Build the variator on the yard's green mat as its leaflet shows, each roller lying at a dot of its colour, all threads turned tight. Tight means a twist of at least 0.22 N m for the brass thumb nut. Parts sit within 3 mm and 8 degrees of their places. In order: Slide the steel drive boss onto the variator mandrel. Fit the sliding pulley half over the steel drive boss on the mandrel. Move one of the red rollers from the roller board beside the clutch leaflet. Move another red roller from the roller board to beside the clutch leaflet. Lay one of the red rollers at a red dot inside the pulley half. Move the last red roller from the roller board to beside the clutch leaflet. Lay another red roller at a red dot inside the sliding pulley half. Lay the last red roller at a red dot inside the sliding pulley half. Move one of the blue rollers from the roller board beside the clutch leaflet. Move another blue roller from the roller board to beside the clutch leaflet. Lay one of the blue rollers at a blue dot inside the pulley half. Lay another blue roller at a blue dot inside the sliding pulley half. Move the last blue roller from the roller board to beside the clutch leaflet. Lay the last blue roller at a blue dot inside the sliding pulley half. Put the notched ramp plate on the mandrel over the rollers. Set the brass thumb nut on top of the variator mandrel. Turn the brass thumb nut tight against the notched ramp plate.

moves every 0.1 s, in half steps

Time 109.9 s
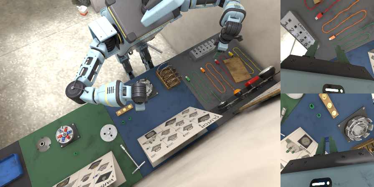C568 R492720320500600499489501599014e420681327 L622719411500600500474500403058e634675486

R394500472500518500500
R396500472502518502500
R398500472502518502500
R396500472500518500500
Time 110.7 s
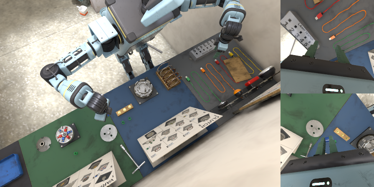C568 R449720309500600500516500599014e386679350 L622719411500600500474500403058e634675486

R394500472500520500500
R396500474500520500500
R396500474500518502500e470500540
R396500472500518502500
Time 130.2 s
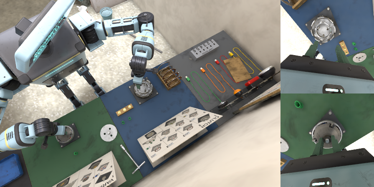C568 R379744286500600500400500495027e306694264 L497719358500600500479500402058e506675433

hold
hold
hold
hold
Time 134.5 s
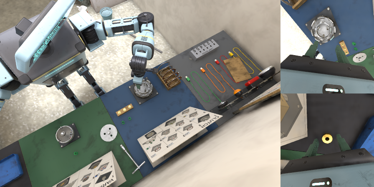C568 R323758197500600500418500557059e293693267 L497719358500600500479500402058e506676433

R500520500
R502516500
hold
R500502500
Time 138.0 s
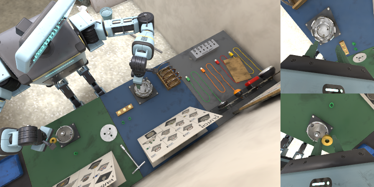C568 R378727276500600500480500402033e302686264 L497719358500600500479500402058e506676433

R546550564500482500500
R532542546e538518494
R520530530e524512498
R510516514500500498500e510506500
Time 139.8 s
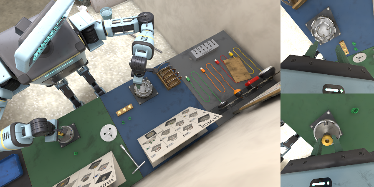C568 R379738286500600500516500401033e306691263 L497719358500600500479500402058e506675433

R500510500
R500508502
R500504500
hold
hold
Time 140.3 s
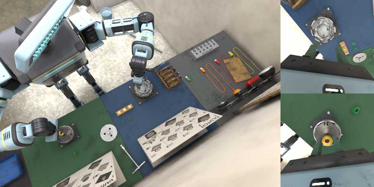C568 R379739286500600500516500401033e306692263 L497719358500600500479500402058e506675433

R500502500500546500500
R500502500500592500500
R500502498500606500500e500500500
R500502498498608500500
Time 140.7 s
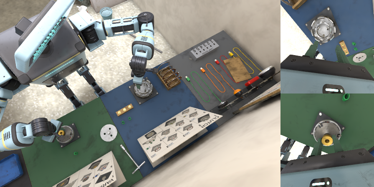C568 R379739286500600501463500407033e306692264 L497719358500600500479500402058e506676433

R500502498498610500500
R500502498500608500500
R500502498498610502500e502502500
R500502498498608502500
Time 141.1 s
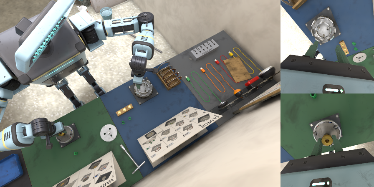C568 R379740286500600500406500465033e306693264 L497719359500600500479500402058e506675433

R500502498498608500500
R500502498498608500500
R498502498500608502500e502502500
R498502498500608502500
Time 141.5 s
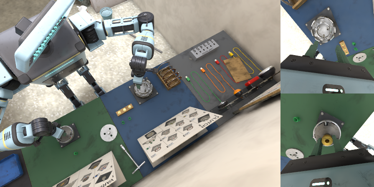C568 R379740286501600501411500546033e306694264 L497719358500600500479500402058e506675433

R498502498498608502500
R498502498498608502500
R498502498498608502500e502502500
R498502498498608500500
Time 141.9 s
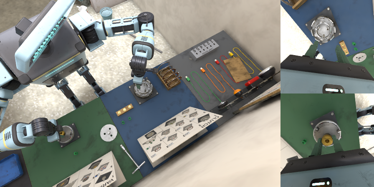C568 R379740286500600500474500597033e306695264 L497719358500600500479500402058e506675433

R498502498498608500500
R498502500498608502500
R498502500498608502500e500500498
R498502500498608500500
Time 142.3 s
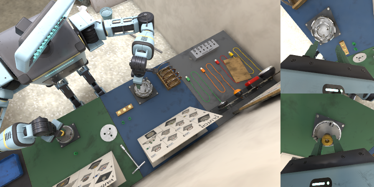C568 R379740286500600500553500585033e306696264 L497719358500600500479500402058e506675433

R498502500498608502500
R498502500500610502500
R498502500500608502500
R498502500498608502500e502502500
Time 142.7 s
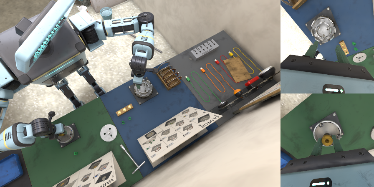C568 R379740286500600500598500518033e306698264 L497719358500600500479500402058e506676433

R498502500498608502500
R498502500500608502500
R498502500500610502500
R500502500500600502510e504504500
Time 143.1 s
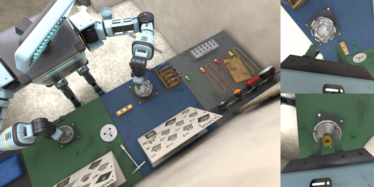C568 R379740286500600500579500439033e306699265 L497719358500600500479500402058e506675433

R500502500500562502500
R500500500500520500500
hold
R500500500500492500500
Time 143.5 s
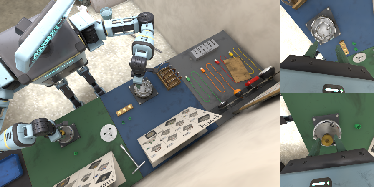C568 R379740286500600500560500420043e306699265 L497719358500600500479500402058e506675433

R500500500500454500500
R500500500500412500500
R500500500500394500500
R500500500502392500500e500490498
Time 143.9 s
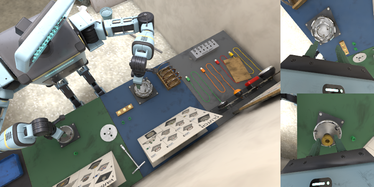C568 R379740286500600500593500464043e306699265 L497719358500600500479500402058e506675433

R500500500502394500500
R500500500500392500500
R500500500500392500500
R500500500502392500500
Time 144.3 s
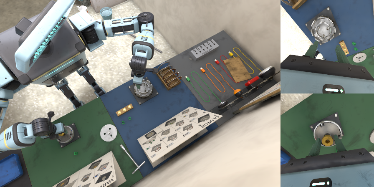C568 R379740286500600500590500544043e306697264 L497719358500600500479500402058e506676433

R500500500502392500500e498490498
R500500500500392498500
R500498500500394498500
R500500500500394500500
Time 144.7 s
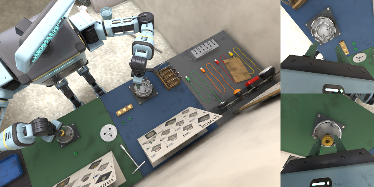C568 R379740286500600500528500596043e306696264 L497719358500600500479500402058e506676433

R500500500502392500500
R500500500502392500500e502490500
R500500500500392500500
R500500500500394500500
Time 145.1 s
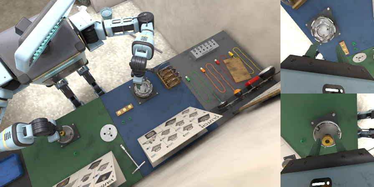C568 R379740286500600500458500591043e306694264 L497719358500600500479500402058e506675433

R500500500502392500500
R500500500502392500500
R500500500500392500500e500492498
R500500500500392500500
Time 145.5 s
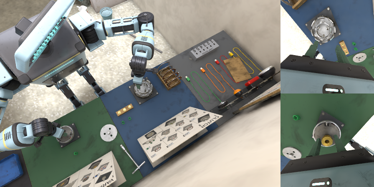C568 R379740286500600500405500530043e306694264 L497719358500600500479500402058e506675433

R500500500500392500500
R500500500502394500500
R500500500502392500500
R500500498500392500500e500490498
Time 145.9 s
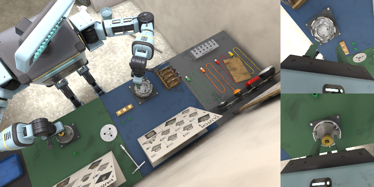C568 R379740286500600500413500450043e306693264 L497719358500600500479500402058e506676433

R500500500500392500500
R500500500502392500500
R500500500502392500500
R500500500500400500500
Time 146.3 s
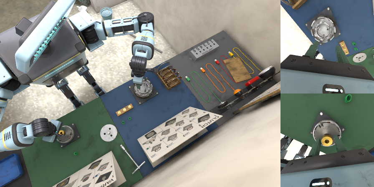C568 R379740286500600500489500401043e306692263 L497719358500600500479500402058e506676433

R500500500500438500500
hold
R500500500500498500500
hold
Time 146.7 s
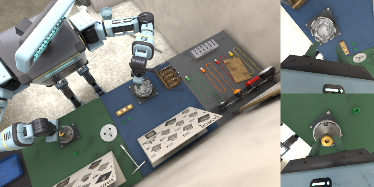C568 R379740286500600500516500401043e306692263 L497719358500600500479500402058e506676433

R500500500500500500460
R500500500500500500460
R500500500500500500462
hold
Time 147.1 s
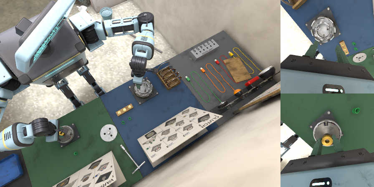C568 R379740286500600500517500401033e306692263 L497719358500600500479500402058e506676433

R500500500500508500500
R500500500500546500500e500494500
R500500500498588500500
R500500498498606500500
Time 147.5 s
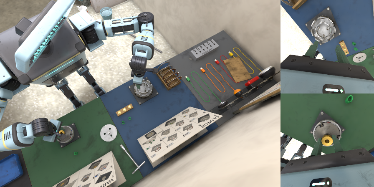C568 R379740286500600500472500404033e306692263 L497719358500600500479500402058e506675433

R500500498498608500500
R500500498498608500500
R500500498498608500500e500500500
R500500498498608500500
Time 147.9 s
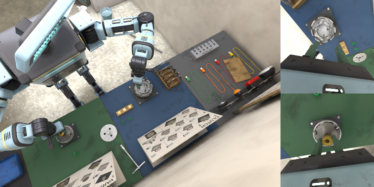C568 R379740286500600501415501447033e305693264 L497719358500600500479500402058e506676433

R500500498498606502500
R500500498498608502500
R500500498498610502500e498500498
R498500498498608502500
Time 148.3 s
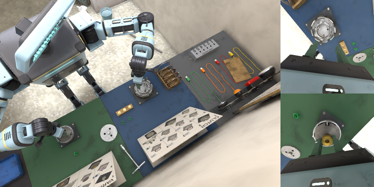C568 R379740286501600500407500536033e306694264 L497719358500600500479500402058e506676433

R498500498498608502500
R498500498500608502500
R498500498500608500500
R498500498498610500500e498498500
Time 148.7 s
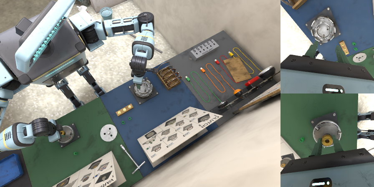C568 R379740286501600500464500593033e306695264 L497719358500600500479500402058e506676433

R498500498498610502500
R498500498500608502500
R498500500498608500500
R498500500498608502500
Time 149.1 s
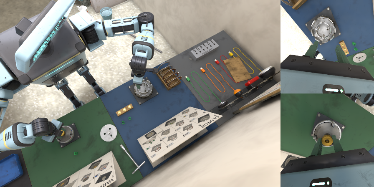C568 R379740286501600500545500590033e306696264 L497719358500600500479500402058e506676433

R498500500500606502500e502502500
R498500500498608502500
R498500500498608502500
R498500500500608502500
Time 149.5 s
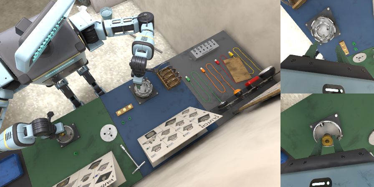C568 R379740286500600500596500528033e306697264 L497719358500600500479500402058e506675433

R498500500500608502500e502502500
R498500500498608502500
R498500500498608502500
R498500500500608502500
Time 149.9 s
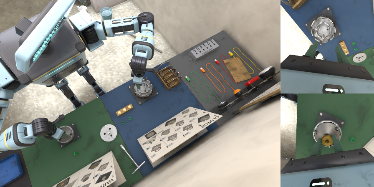C568 R379740286500600500586500448033e306699265 L497719358500600500479500402058e506676433

R500500500500602502510e502502500
R500500500500562502500
R500500500500522500500
hold
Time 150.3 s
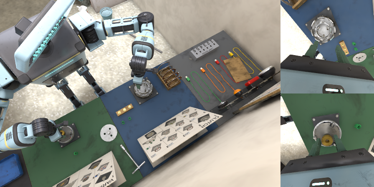C568 R379740286500600500559500420043e306699265 L497719358500600500479500402058e506675433

R500500500500492500500
R500500500500452500500
R500500500500412500500
R500500500502394500500
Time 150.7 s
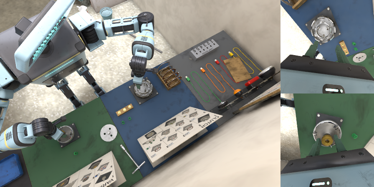C568 R379740286500600500589500454043e306699265 L497719358500600500479500402058e506675433

R500500500502392500500
R500500500500392500500e502492498
R500500500500392500500
R500500500500392500500
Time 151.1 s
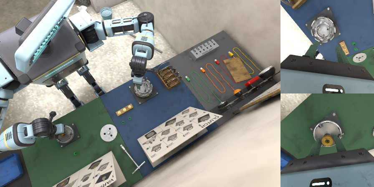C568 R379740286500600500594500534043e306698264 L497719358500600500479500402058e506676433

R500500500500392500500
R500500500502392500500e498490498
R500500500502392500500
R500500500500392498500
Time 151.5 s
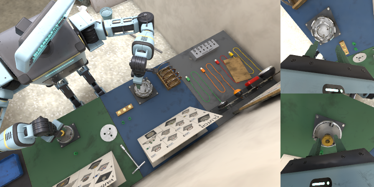C568 R379741286500600500538500592043e306696264 L497719358500600500479500402058e506675433

R500500500500392498500
R500500500502392500500
R500500500502392500500e500490498
R500500500500392500500
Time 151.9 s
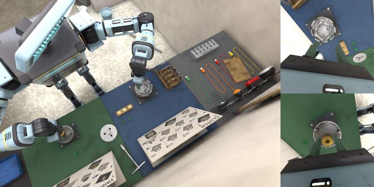C568 R379741286500600500458500591043e306695264 L497719358500600500479500402058e506676433

R500498500500392500500
R500498500500392500500
R500500500502392500500
R500500500502392500500e498492500
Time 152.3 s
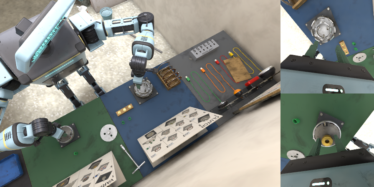C568 R379740286500600500405500530043e306695264 L497719358500600500479500402058e506676433

R500500500500392500500
R500500500500392500500
R500502500502392500500
R500500500500392500500e500492498
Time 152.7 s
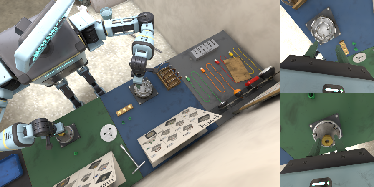C568 R379740286500600500413500450043e306694264 L497719358500600500479500402058e506675433

R500500500500392500500
R500500500500392500500
R500500500502392500500
R500500500502392500500
